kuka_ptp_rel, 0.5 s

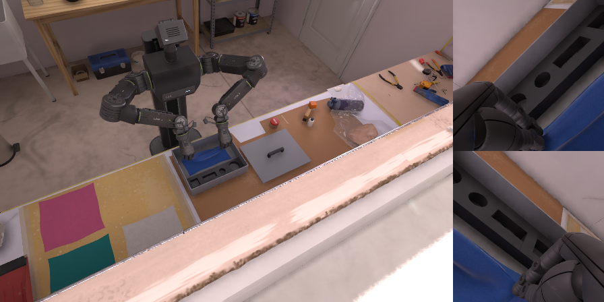R joints 119 33 -124 121 60 -62 101, 502 -89 76, 2 4 -100, 100 -4 2, 0, tips 12 41 102, 18 38 104, 3 42 107, -11 38 103, -23 40 92. L joints 118 34 -123 119 61 -58 93, 511 84 76, 1 -3 -100, -100 8 -1, 0, tips 15 -37 105, 19 -47 107, 3 -36 104, -10 -38 102, -23 -39 92. Torso joints 647. Base. Camera 1217 -342 1248, -47 31 -83, 45 89 7

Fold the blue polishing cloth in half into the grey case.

R: PTP_REL {A1 1.44, A2 0.18, A3 0.62, A4 -0.75, A5 2.45, A6 0.35, A7 -3.05}
L: PTP_REL {A1 1.91, A2 -0.03, A3 -0.06, A4 0.10, A5 1.61, A6 0.12, A7 -0.64}
L: GRIP(0.5)
